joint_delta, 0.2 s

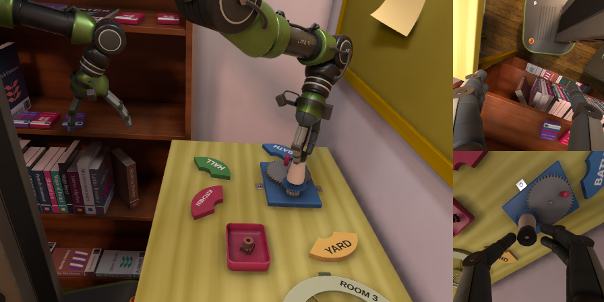R joints -23 37 38 -14 -112 -22, 568 -44 935, 1 1 -100, 72 69 1, 38, tips 0 -28 145, 12 27 146, -12 27 146. L joints 0 -46 121 0 -109 0, 107 222 913, 10 0 -100, -100 0 -10, 126, tips 0 75 145, 12 -74 147, -12 -74 147. Torso joints 815. Camera 174 -642 1339, 28 81 -51, 96 -28 7

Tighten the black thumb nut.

R462428623311584156499t500501500i500500500m500499500
